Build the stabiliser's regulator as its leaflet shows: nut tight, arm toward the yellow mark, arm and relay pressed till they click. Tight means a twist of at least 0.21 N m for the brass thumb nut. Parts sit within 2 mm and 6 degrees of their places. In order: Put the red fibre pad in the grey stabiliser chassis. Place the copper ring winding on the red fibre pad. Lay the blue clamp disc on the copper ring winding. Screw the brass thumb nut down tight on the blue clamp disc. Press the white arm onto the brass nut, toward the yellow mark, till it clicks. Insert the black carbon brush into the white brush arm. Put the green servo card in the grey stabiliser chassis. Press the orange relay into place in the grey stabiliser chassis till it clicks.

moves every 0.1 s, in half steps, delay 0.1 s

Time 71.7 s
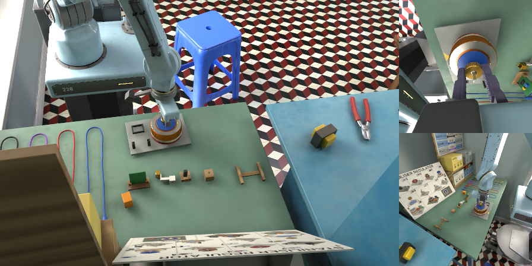C551 R486702428500600500516500401028e456576439

R514500500502606500500
R514500498500604500500
R513500494500604500500
R513500492500606500500
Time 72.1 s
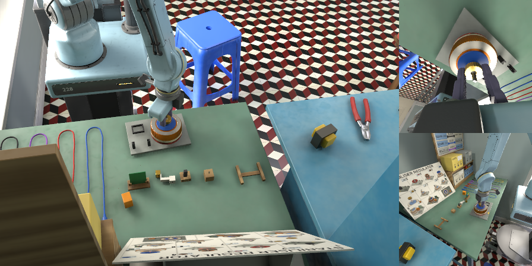C551 R488702428500600500439500421028e461576444

R511500490500602498500
R508500489500604498500
R506500487500602500500
R504500485500602500500
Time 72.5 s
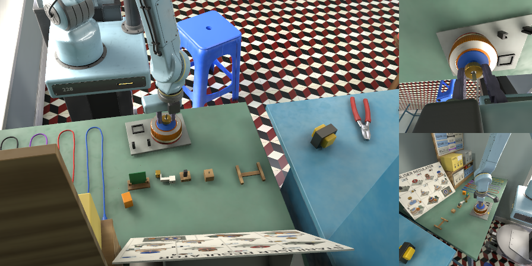C551 R490702426500600500402500478028e465576448

R500500486500606498500
R498500486500606498500
R494500487500604500500
R492500487500606500500
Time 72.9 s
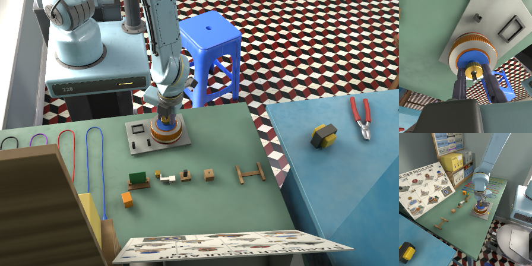C551 R490702423500600500416500555028e470577452

R490500489500600500500
R491500493500590500500
R491500495500574500500
R491500497500562500500
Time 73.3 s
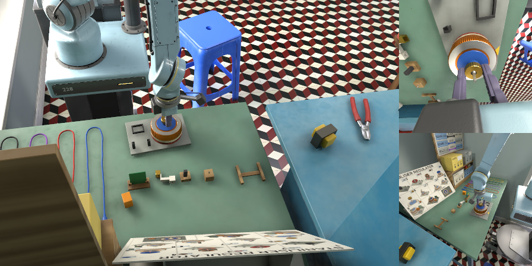C551 R488702422500600501479499598028e475579458

R493500497500546500500
R496500499500528500500
R498500498500516500500
R498500498500512500500
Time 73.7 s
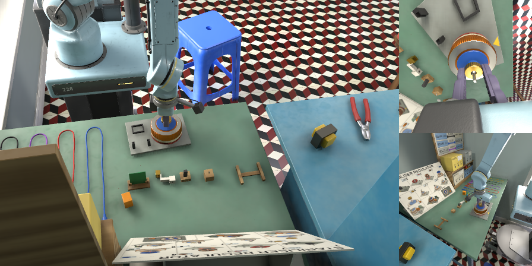C551 R487702422500600501503499600028e477580459

R498500498500512500500
R498500498500512500500
R498500498500508500500
hold
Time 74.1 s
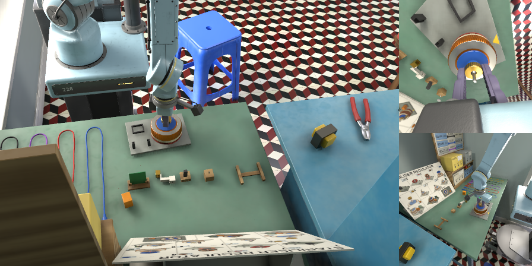C551 R487702422500600501510499600028e477580460

hold
R500500500500500500500
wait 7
R500500500500500500514
hold
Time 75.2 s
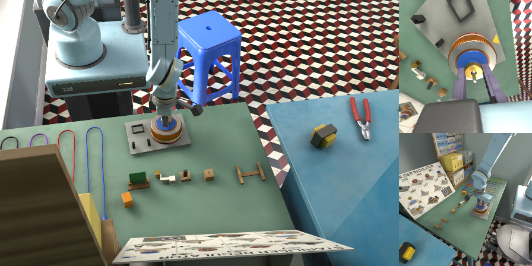C551 R487702422500600500510500599030e478580460

hold
hold
R500500500
R499498494
R497492490500502500500
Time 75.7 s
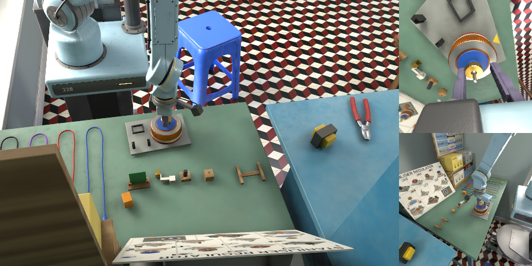C551 R487702421500600500510500599042e477580460

R497476494
R499460496500496498507
R504454489499478492500
R507458477500458486500
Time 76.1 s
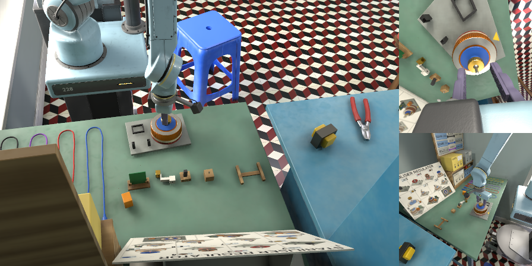C551 R487696420501600500507500600047e473575462

R511468462503442479500
R513480450505436477500
R516492441509432476500
R515502439511428478500
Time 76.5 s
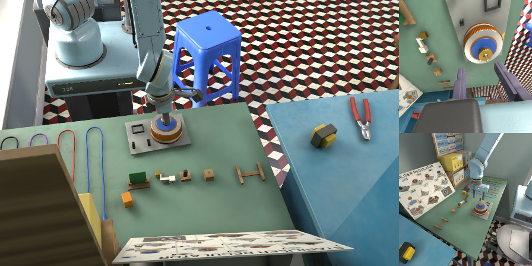C551 R489689411516598507463499593049e460573447

R513512439513430480500
R513516439517430481500
R513524437520428483500
R511530440522430485500
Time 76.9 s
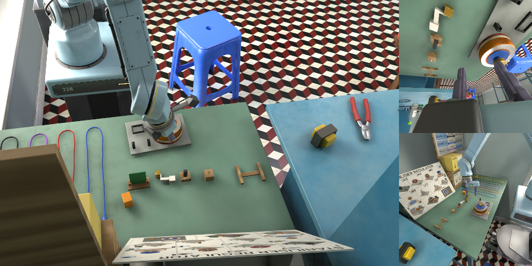C551 R492691399521594525425499566049e456580432

R508534446523434489500
R505536455521440493500
R505538465518448495500
R502540471516456498500
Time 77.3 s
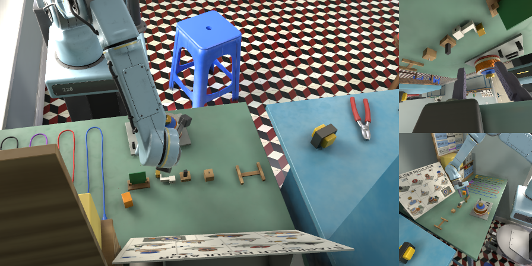C551 R494699386508586551401500517049e456605411

R500538484512466498500
R499532492510474501500
R499518496504486501500
hold
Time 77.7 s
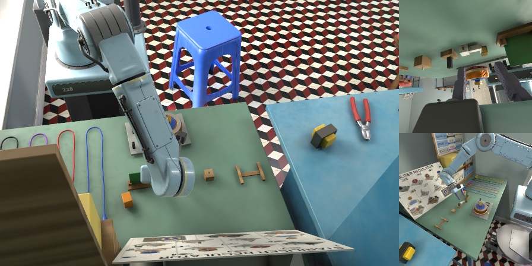C551 R494707383495581559400500493049e459617406

hold
hold
R500500502
R503504504
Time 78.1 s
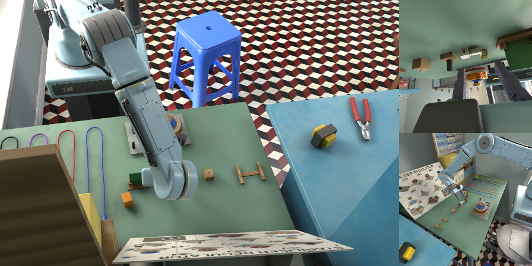C551 R494707383495581559400500492049e459617406

R503508504
R503510504
R503510504500498498500
R505510505
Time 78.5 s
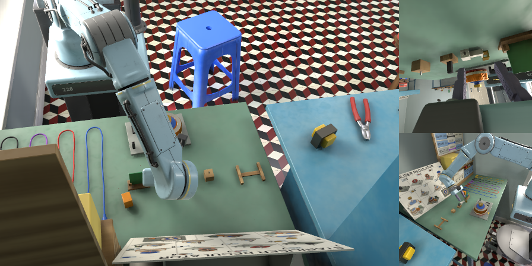C551 R495709384495581559400500492049e460618406

R505508505
R503508504
R503510504
R502512502
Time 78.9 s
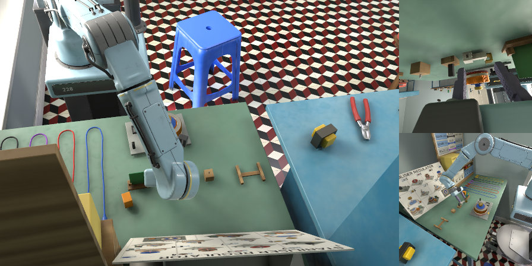C551 R496711385495581559400501491049e460619406

R500510500
R500510500
R500512500
R500512500
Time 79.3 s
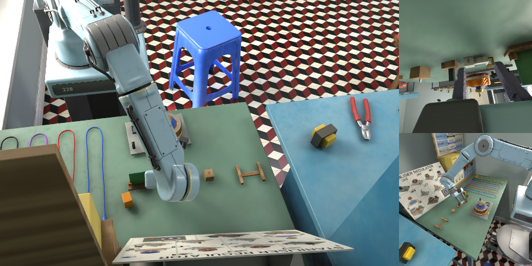C551 R496713385495581559400501491049e461620406

R500510500
R500512500
R500512500
R500512500
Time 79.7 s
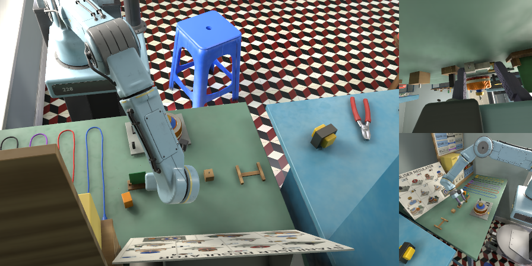C551 R496716385495581559400500491049e461622405

R498506500
R496502499
hold
R496502501
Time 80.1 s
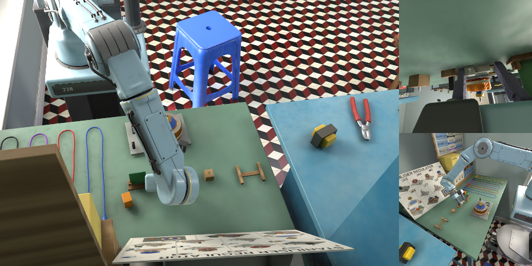C551 R495716385495581559400500491048e461623405

hold
R498502500
R500502500500500500460
R500502500500500500460
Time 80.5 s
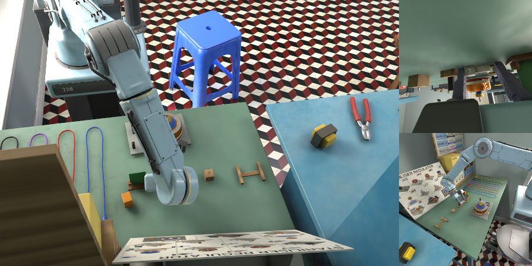C551 R495717385495581559400500491048e461622405

R500502500500500500460
R502502500502500498460
hold
R500502500500500500500
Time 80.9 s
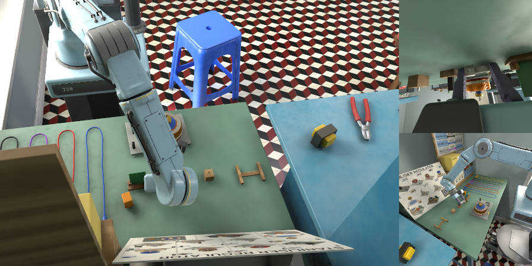C551 R495716385495580559400500491040e461623405

R500500502
R502484502
R502462500498500498500
R500442502486512500500
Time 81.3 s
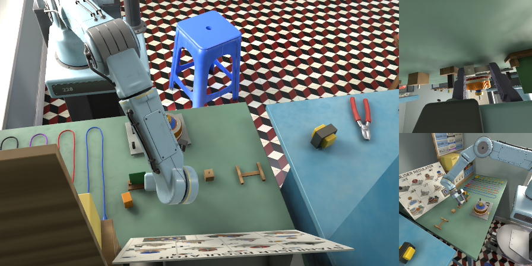C551 R495713385495581558400500491040e460619406

R499434510474524500500
R501430522462534502500e508374580
R501434532454542505500e522372606
R500438540449546510500
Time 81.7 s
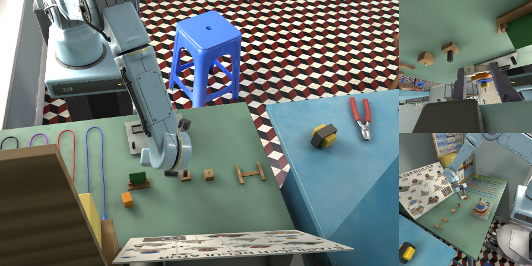C551 R495700388505592539401500512040e460601415

R492448544448546516500
R494460543452544519500
R494468543459540520500
R492474540463538522500e539472601
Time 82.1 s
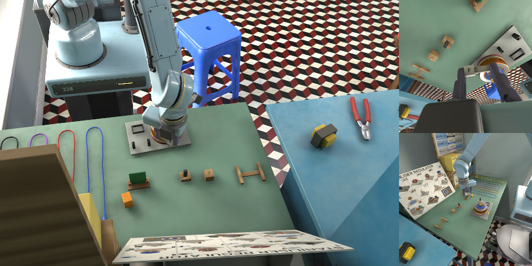C551 R494690398500600502411500545040e466580442

R492480540465536523500e540486593
R492484540467536525500e548502592
R493488546468538531500e556516593
R489490550467544537500e564532594
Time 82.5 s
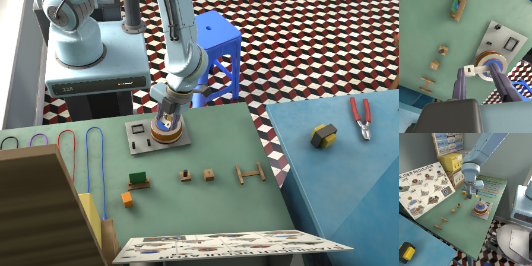C551 R491685408476594477430500571040e478577469

R487496550468546541500e574552590
R489504548470544545500e579570579
R491512546476542544500e576584562
R491522538482538541500e568588538
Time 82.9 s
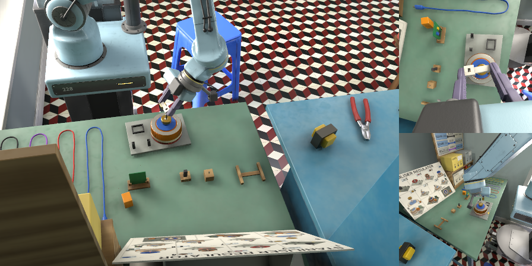C551 R488685419441575472457500590040e493590486

R492530527487530534500
R494536517492522526500
R495530509496516517500
hold
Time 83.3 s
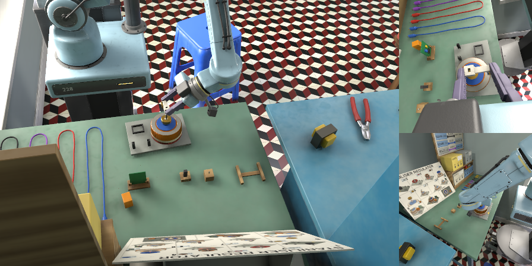C551 R487691423423561479473500596040e501603488

R500504500500502502500
hold
R500500500
R498502500
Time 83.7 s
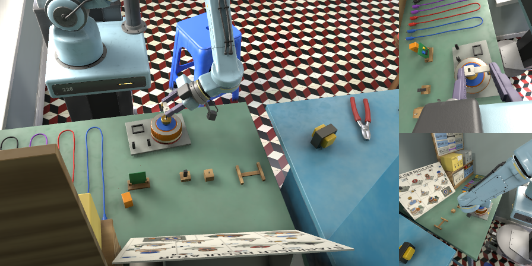C551 R487692423422559480475500597040e503606487

R498506498500498500500
R500510498
R500510498
R500510500
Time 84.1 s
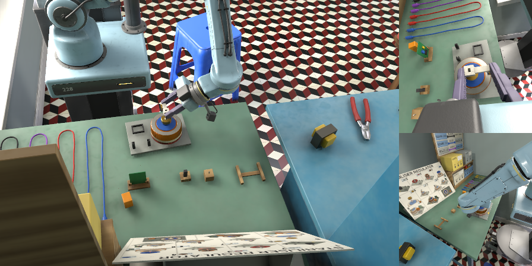C551 R487694423422559480475500597040e504607487

R500512500
R500512500
R500512500
R500512500
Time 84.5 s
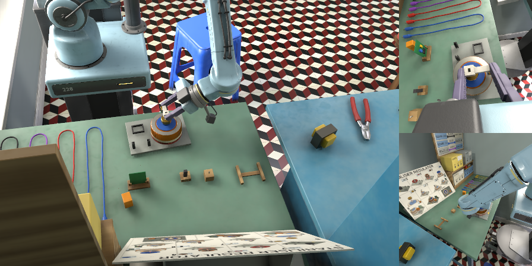C551 R486696423422559480475500597040e504608487

R502510500
R502508500
R502504500
hold
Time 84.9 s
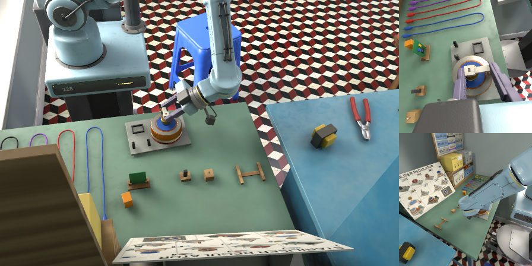C551 R486697423421558479475500597040e505610487

hold
R500500500500500500500
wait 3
R500500500500500500515
R500500500500500500512
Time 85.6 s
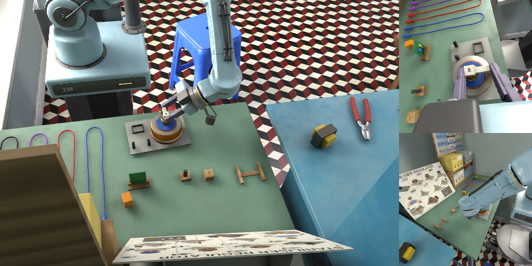C551 R486697423421558479475500597042e505610487

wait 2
R500500500
R502500498
R503496495501500494500
R501484496506498483500
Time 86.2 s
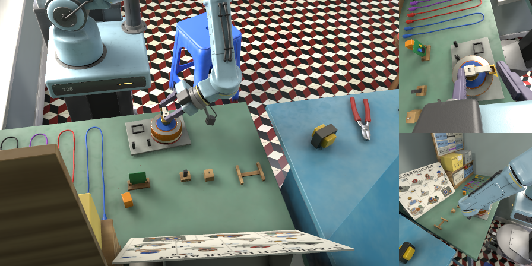C551 R487697423422559479475500597052e505609486

R500472498508500473500
R498468500507500469500
R501470496508494471469
R508478485508476474500
